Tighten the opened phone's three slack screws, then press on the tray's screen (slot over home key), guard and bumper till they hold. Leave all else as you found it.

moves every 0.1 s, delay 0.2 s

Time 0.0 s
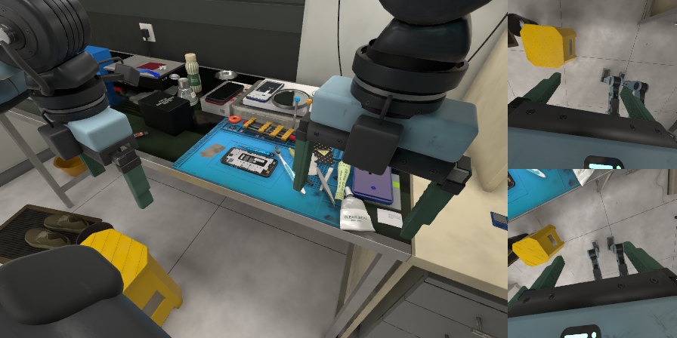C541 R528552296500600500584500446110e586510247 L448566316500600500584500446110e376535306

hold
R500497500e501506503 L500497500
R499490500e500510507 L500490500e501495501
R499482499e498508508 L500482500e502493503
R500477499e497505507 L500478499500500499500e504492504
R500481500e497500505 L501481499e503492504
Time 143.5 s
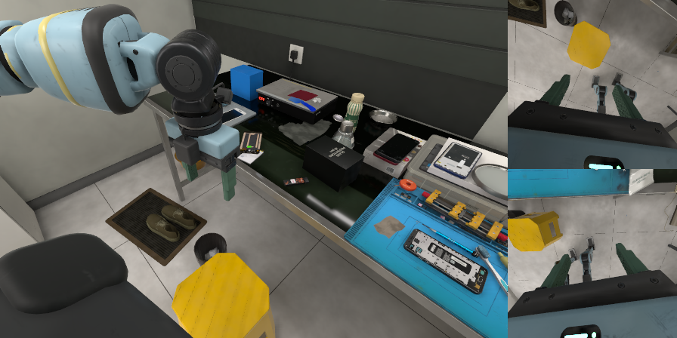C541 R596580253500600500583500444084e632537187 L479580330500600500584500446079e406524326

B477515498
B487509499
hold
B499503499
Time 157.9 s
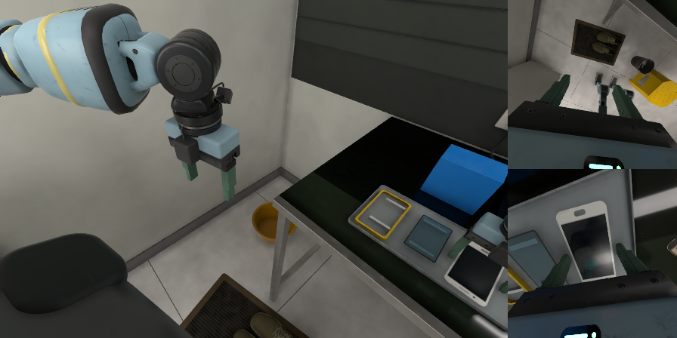C541 R619624312500600500563500422084e609558237 L479580330500600500584500446079e403524325

hold
hold
hold
hold
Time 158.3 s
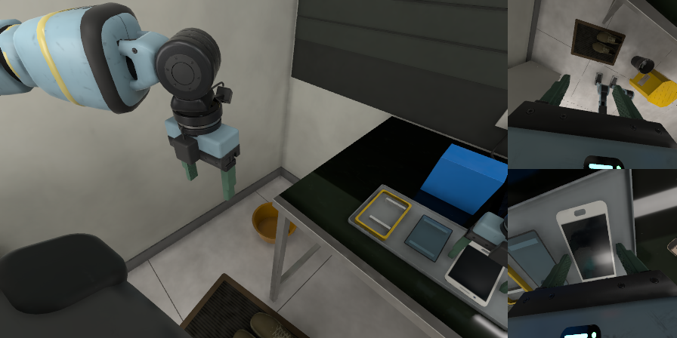C541 R619624312500600500563500422084e609557236 L479579330500600500584500446079e403524325

R500500499500499500500
R500501499500499499497
hold
R500500500500500500497
hold
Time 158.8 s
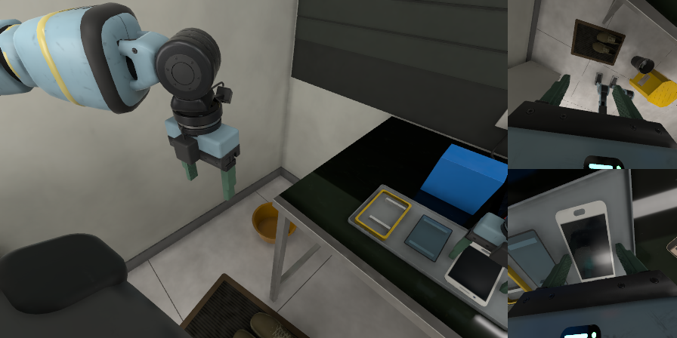C541 R619624311501600500563500423081e610557236 L479579330500600500584500446079e403524325

R500500501500500500497
hold
R499500500500500500497
hold
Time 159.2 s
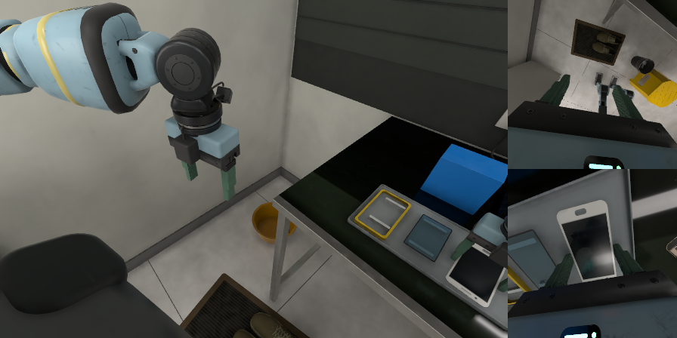C541 R619624311501600500563500423075e609557236 L479579330500600500584500446079e403524325

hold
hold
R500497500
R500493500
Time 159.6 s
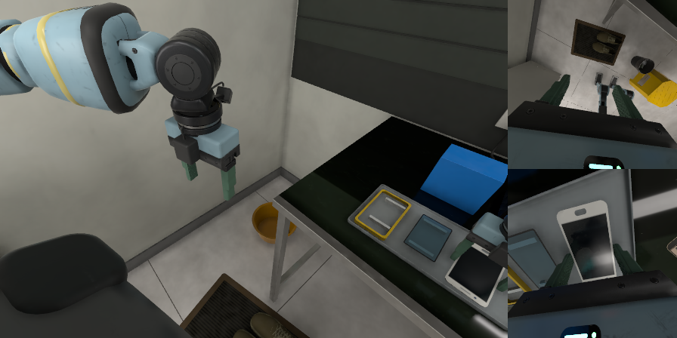C541 R619624311501600500563500423074e609557236 L479579330500600500584500446079e403524325

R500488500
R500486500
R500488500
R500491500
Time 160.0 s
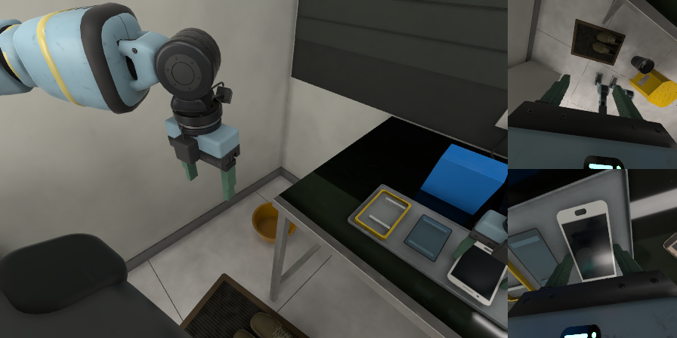C541 R619620311501600500563500423074e610555235 L479579330500600500584500446079e403524325

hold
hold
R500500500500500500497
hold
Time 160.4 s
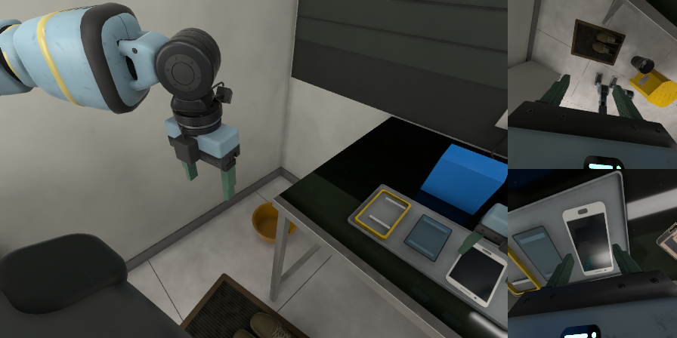C541 R619617311501600500563500423072e611554235 L479579330500600500584500446079e403524325

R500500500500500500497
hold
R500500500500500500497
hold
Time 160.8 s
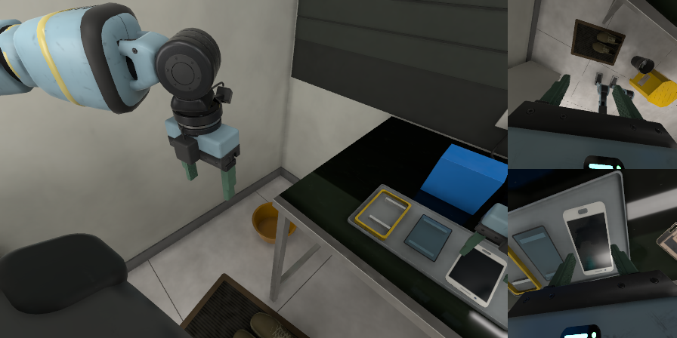C541 R619617311500600500563500423065e611554235 L479579330500600500584500446079e403524325

R500502500500500500521
R501506499
R501510499
R500512500500500501500
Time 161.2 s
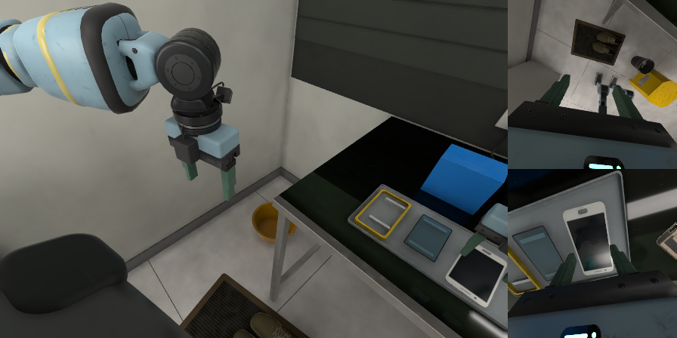C541 R619617311500600500563500423069e611554235 L479579330500600500584500446079e403524325

R499510500
R500505500
hold
hold
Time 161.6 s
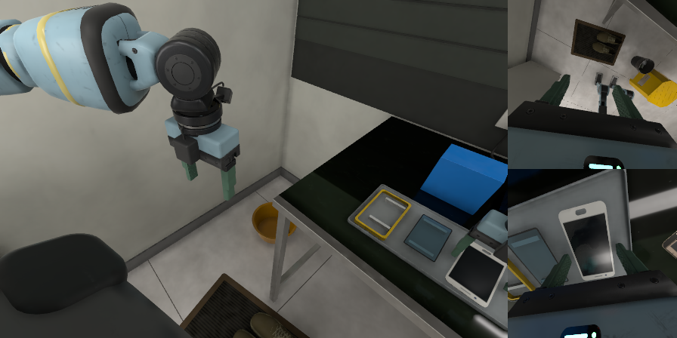C541 R619622311500600500563500423083e610557235 L479579330500600500584500446079e403524325

hold
R499502500
R500505500
R500506500
R500506500
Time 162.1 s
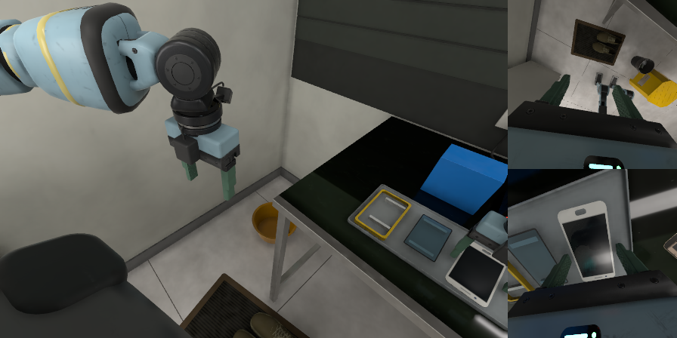C541 R619623311500600500563500423083e610557236 L479579330500600500584500446079e403524325

R500506500
R500500500
hold
hold
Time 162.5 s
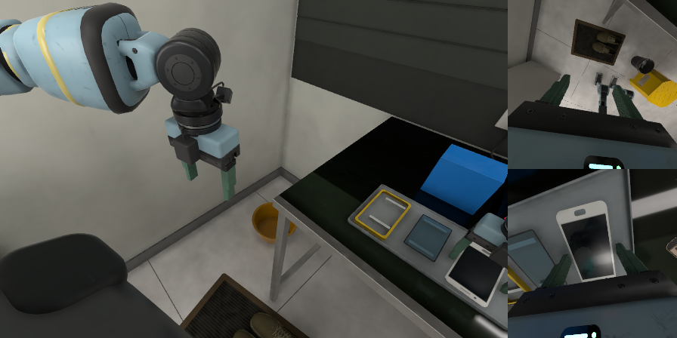C541 R619624311500600500563500423083e609558236 L479579330500600500584500446079e403524325

hold
hold
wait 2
R500501500500500499497
hold
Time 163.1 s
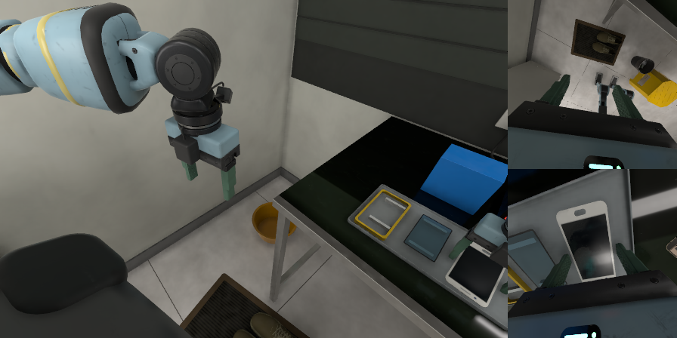C541 R619624311500600500563500423083e610558236 L479579330500600500584500446079e403524325

R500501500500500500497
hold
R500501500500500500497
hold
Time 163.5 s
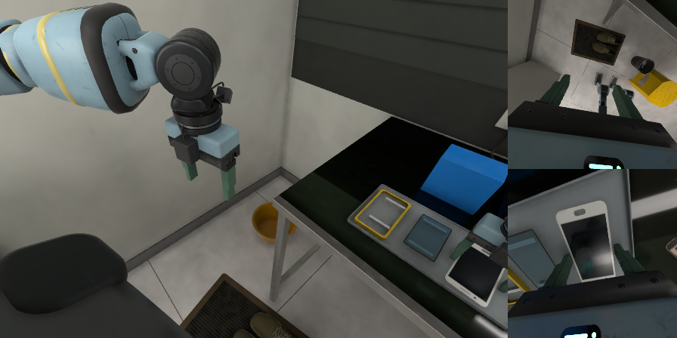C541 R619624311500600500563500423077e610558236 L479579330500600500584500446079e403524325

R500501500500500500497
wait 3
R500498500
R500496500
R500492501
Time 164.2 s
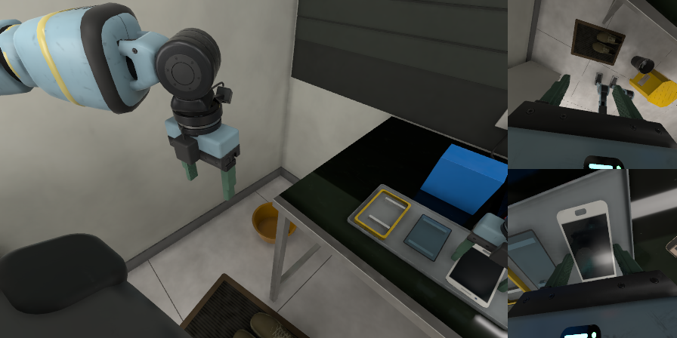C541 R619624311500600500563500423074e610558236 L479579330500600500584500446079e403524325

R500490500
R500489500
R500489500
R500491500
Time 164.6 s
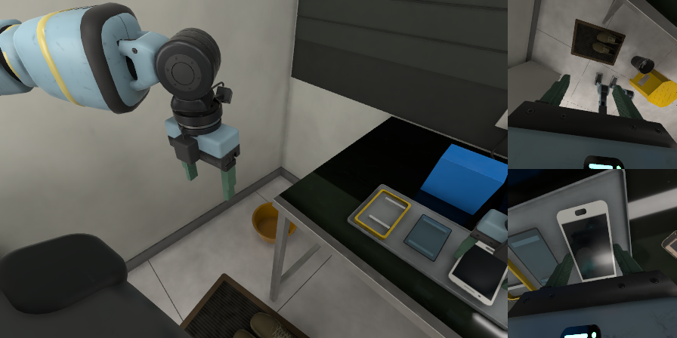C541 R619620311500600500563500423074e610556235 L479579330500600500584500446079e403524325

R500494500
hold
hold
hold
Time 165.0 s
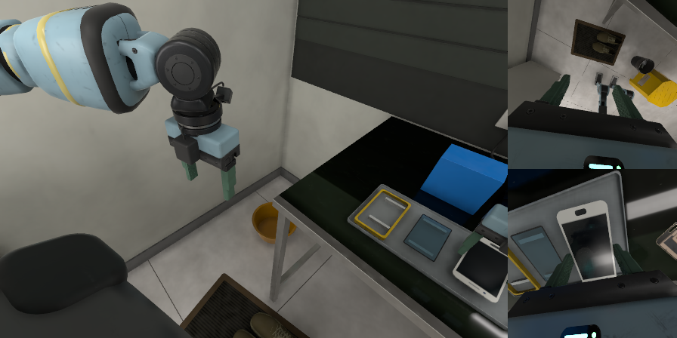C541 R619617311500600500563500423074e611555235 L479579330500600500584500446079e403524325

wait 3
R499489497
R497476493
R496462489
R494454485e513477484
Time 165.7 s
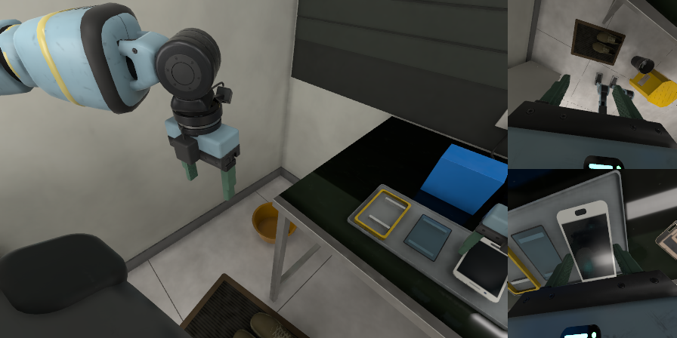C541 R619614310500600500563500423074e612553233 L479579330500600500584500446079e403524325

R492454481e513477483
R490460476e513481479
R487468470499497501500e514486473
R485475464499493501500e515490468
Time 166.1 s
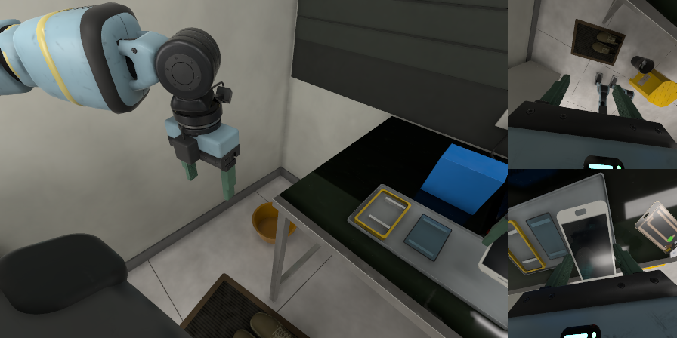C541 R616595303501600500563500423074e618544225 L479579330500600500584500446079e403523325

R482483457499491501500e515495465
R480488453500491501500e514498462
R480491451500491500500e512497460
R479492450499491500500
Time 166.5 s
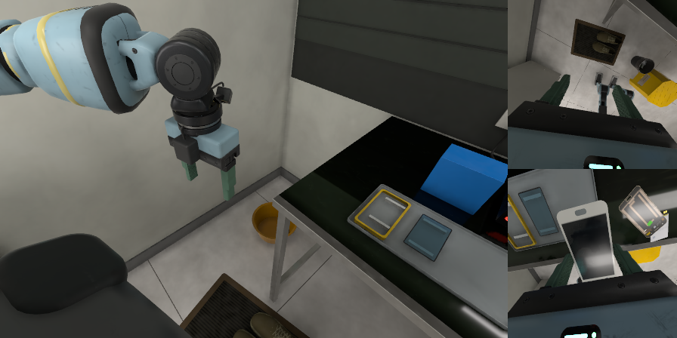C541 R610586289500600500570500428074e623541214 L479579330500600500584500446079e403524325

R479492450499491501500
R480492452499491501500
R484493461499493501500
R488495472499495501500
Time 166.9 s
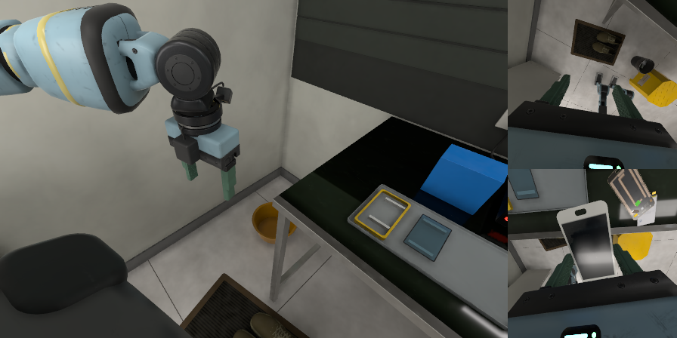C541 R601582267501600501579500439074e628540196 L479579330500600500584500446079e403524325

R493498485
hold
hold
hold
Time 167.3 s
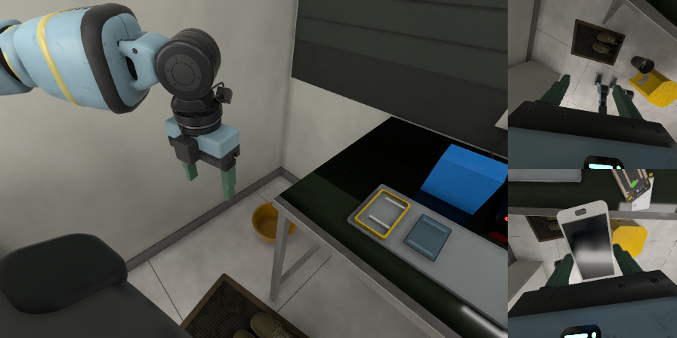C541 R596580254501600500584500445074e629540187 L479579330500600500584500446079e403524325

B500500499
B500500493
B500500481
B500500467
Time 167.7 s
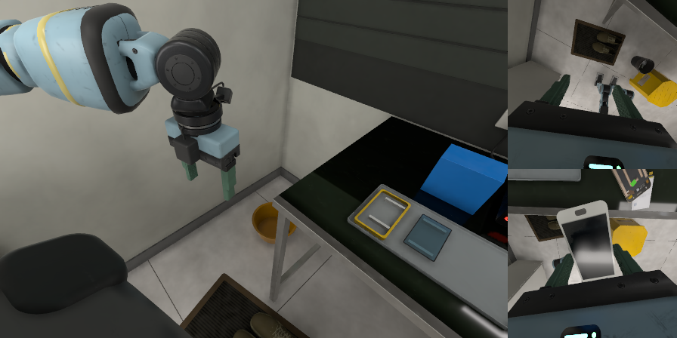C541 R596580254500600500583500445074e629540187 L479579330500600500584500446079e403524325

B500500455
B500499445
B500499437
B500500431
